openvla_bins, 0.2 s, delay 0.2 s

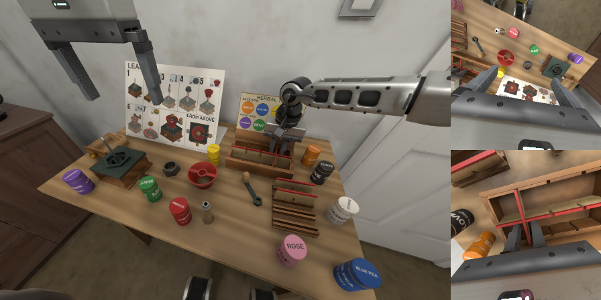R 176 6 519, 0 73 68, -95 -21 22, 22. L -171 -93 250, 0 73 68, -99 -10 11, 110. Base. Head 9 43. Camera 414, 0 -73 -68

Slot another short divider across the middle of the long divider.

132 127 103 128 163 160 52 128 128 128 128 128 128 255 128 128 128 128 128
